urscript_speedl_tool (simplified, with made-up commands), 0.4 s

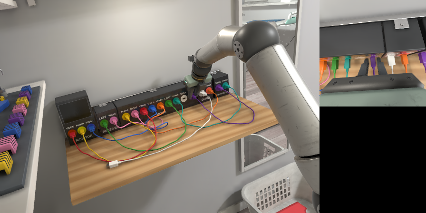R 91 416 1027, -21 85 49, 92 0 39, 24. Base. Camera 482, -6 40 91, 99 15 0

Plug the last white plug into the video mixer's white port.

speedl(in_tool([-0.020, -0.014, -0.047, 0.02, 0.00, -0.03]), a=5)
rq_move(200)
set_base([0.000, 0.000, 0.000])
